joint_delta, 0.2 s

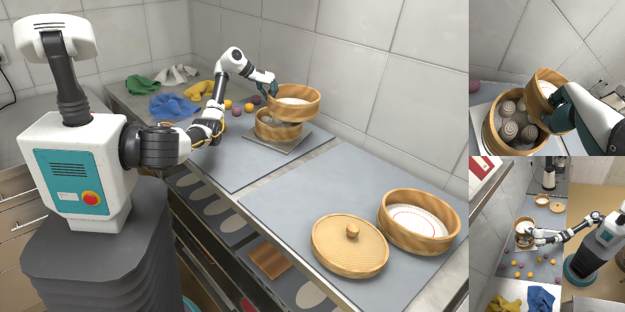R joints 63 13 63 -46 -102 58, 576 -481 209, 5 -27 -96, 4 -96 27, 0, tips 17 37 124, 21 55 126, 4 50 123, -12 48 120, -28 51 109. Torso joints 378. Base. Camera -637 -423 759, 81 6 -58, 8 -100 1

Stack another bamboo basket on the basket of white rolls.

R519458446472527527500t499535482i498475488m500496497r501497499l501498499 B500500500
